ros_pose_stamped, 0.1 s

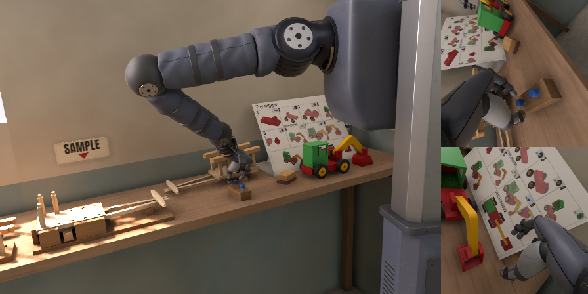R 631 -212 138, 0 0 -100, 51 86 0, 67, tips 15 5 125, 24 88 125, 6 88 126, -10 40 66, -22 39 59. L 377 337 55, 39 23 -89, -51 86 1, 19, tips 15 -23 124, 15 -70 125, 6 -44 75, -10 -40 66, -21 -39 59. Base. Camera -732 455 443, 97 -6 -24, -8 -99 -7
right_pose: {position: {x: 0.6312, y: -0.2119, z: 0.1376}, orientation: {x: -0.266, y: -0.964, z: -0.001, w: 0.001}}
right_gripper: {position: 0.0673}
right_thumb: {thumb_x: 0.0146, thumb_y: 0.0054, thumb_z: 0.1246}
right_index: {index_x: 0.0237, index_y: 0.0877, index_z: 0.1255}
right_middle: {middle_x: 0.0064, middle_y: 0.0876, middle_z: 0.1255}
right_ring: {ring_x: -0.0098, ring_y: 0.0399, ring_z: 0.0660}
right_little: {little_x: -0.0215, little_y: 0.0391, little_z: 0.0591}
left_pose: {position: {x: 0.3766, y: 0.3367, z: 0.0554}, orientation: {x: -0.255, y: 0.939, z: 0.063, w: 0.222}}
left_gripper: {position: 0.0185}
left_thumb: {thumb_x: 0.0151, thumb_y: -0.0234, thumb_z: 0.1241}
left_index: {index_x: 0.0149, index_y: -0.0704, index_z: 0.1251}
left_middle: {middle_x: 0.0062, middle_y: -0.0436, middle_z: 0.0747}
left_ring: {ring_x: -0.0097, ring_y: -0.0401, ring_z: 0.0663}
left_little: {little_x: -0.0210, little_y: -0.0391, little_z: 0.0592}
base: {forward: 0.0000, left: 0.0000, turn_left: 0.000}

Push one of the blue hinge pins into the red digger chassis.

right_pose: {position: {x: 0.6315, y: -0.2123, z: 0.1373}, orientation: {x: -0.267, y: -0.964, z: -0.001, w: 0.001}}
right_gripper: {position: 0.0674}
right_thumb: {thumb_x: 0.0147, thumb_y: 0.0049, thumb_z: 0.1245}
right_index: {index_x: 0.0237, index_y: 0.0879, index_z: 0.1255}
right_middle: {middle_x: 0.0063, middle_y: 0.0878, middle_z: 0.1255}
right_ring: {ring_x: -0.0099, ring_y: 0.0400, ring_z: 0.0656}
right_little: {little_x: -0.0212, little_y: 0.0387, little_z: 0.0588}
left_pose: {position: {x: 0.3794, y: 0.3379, z: 0.0486}, orientation: {x: -0.254, y: 0.939, z: 0.063, w: 0.223}}
left_gripper: {position: 0.0189}
left_thumb: {thumb_x: 0.0152, thumb_y: -0.0231, thumb_z: 0.1241}
left_index: {index_x: 0.0147, index_y: -0.0702, index_z: 0.1249}
left_middle: {middle_x: 0.0061, middle_y: -0.0443, middle_z: 0.0742}
left_ring: {ring_x: -0.0105, ring_y: -0.0402, ring_z: 0.0659}
left_little: {little_x: -0.0216, little_y: -0.0391, little_z: 0.0591}
base: {forward: 0.0001, left: 0.0000, turn_left: 0.000}
